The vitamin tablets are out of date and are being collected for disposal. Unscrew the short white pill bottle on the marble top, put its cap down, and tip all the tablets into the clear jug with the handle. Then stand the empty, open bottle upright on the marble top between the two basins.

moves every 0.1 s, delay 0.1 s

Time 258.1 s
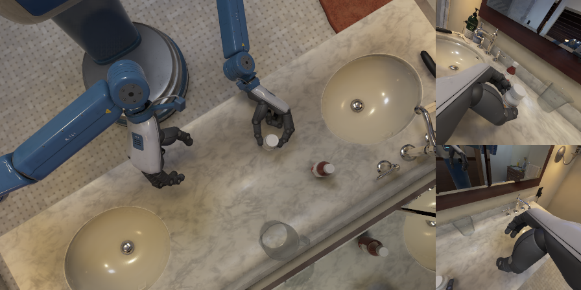C585 R473724263544589492468507405075t521518677i534615678m508615678r486557593l470556585e356687243 L541784279498542409400503504043t521467676i533404678m508402677r486442585l470443577e495759446

R525516523499494507500e537477509 L444481490496492490500e436533480
R524518520499495506500e535488512 L444483490495491489500i499514497r500499497l500499497e431530478
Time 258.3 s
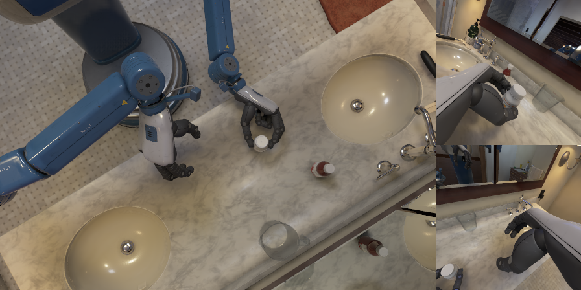C585 R478727268540592493472505404075t521518677i534615678m508615678r486557593l470556585e364682245 L531780278505540408401510499043t521467676i533404678m508402677r486442583l469442575e486764444

R522524515499496505500e529502513 L444485490495491489500e431525477
R519528510500497503500e522512512 L444485490495492489500r499498498l500499498e435520477
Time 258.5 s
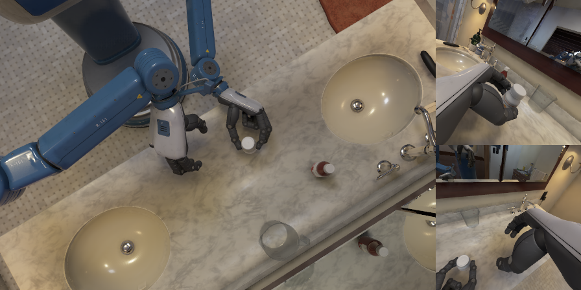C585 R483731271536593493475502403075t521518677i534615678m508615678r486557593l470556585e372678247 L521776276514537408402518492043t521467676i533404678m508402677r486441581l469441574e472770441

R514529504e513515509 L449486491496493490500e452513479
R510526501e507514507 L455489492496494492500e478506483
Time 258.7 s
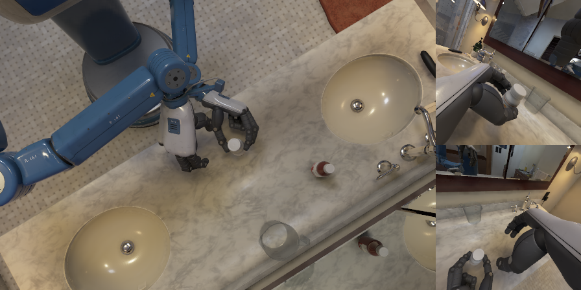C585 R487738273533594494476502403075t521518677i534615678m508615678r486557593l470556585e377680249 L510773274522533408404525486043t521467676i533404678m508402678r486440580l469441573e459774437

R505520499 L468491494497496494500e493503486
R503512500500500499500 L480494496497497496500e495502489
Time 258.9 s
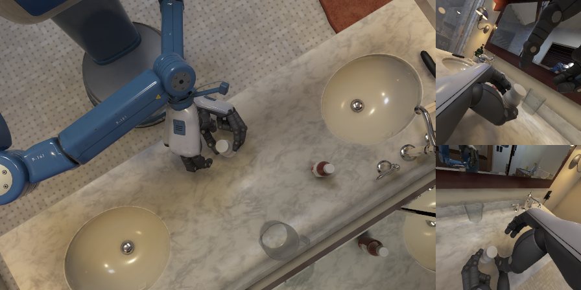C585 R489743273533594494476502403075t521518677i534615678m508615678r486557593l470556585e379683251 L502771273527530409406530482043t521467676i533404678m508402677r486440580l469441572e453775434

R501504500 L490496497
hold
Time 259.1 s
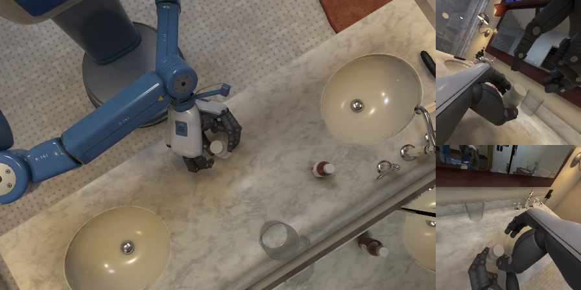C585 R490745273534594494476502403075t521518677i534615678m508615678r486557593l470556585e379684251 L499770272530528409407531479043t521467676i533404678m508402677r486440580l469441572e451776433

L498499500500501500500
hold
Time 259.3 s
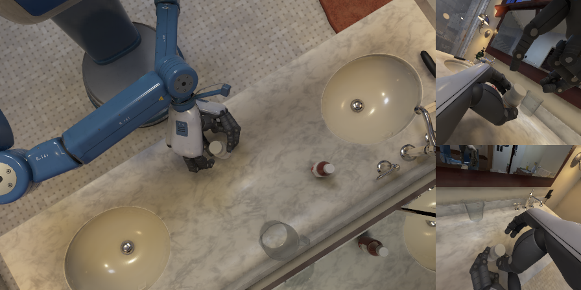C585 R490745273534594494476502403075t521518677i534615678m508615678r486557593l470556585e379684251 L499770272530527409407531479043t521467676i533404678m508402677r486440580l469441572e451776432

hold
hold
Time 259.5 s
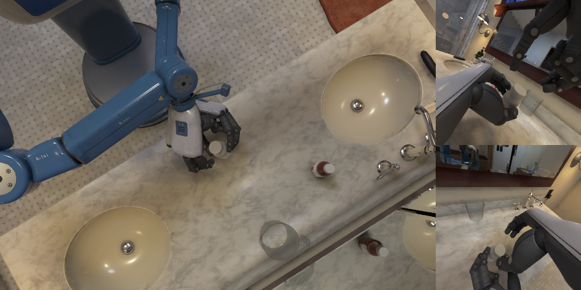C585 R490745273534594494476502403075t521518677i534615678m508615678r486557593l470556585e379684251 L499770272530528409407531479043t521467676i533404678m508402677r486440580l469441572e451776432

R498498501
R497498501 L498500500
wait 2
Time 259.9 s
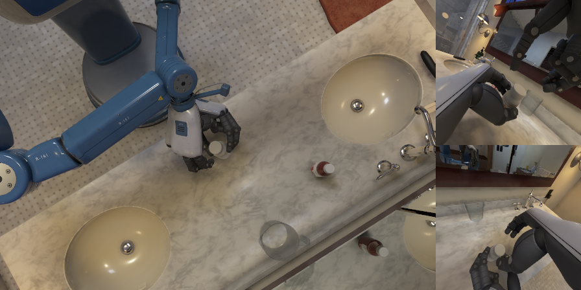C585 R490745273534594494476502403075t521518677i534615678m508615678r486557593l470556585e379684251 L499770272530528409407531480043t521467676i533404678m508402677r486440580l469441572e451776432

hold
R500503500t500504500i500496500m500496500
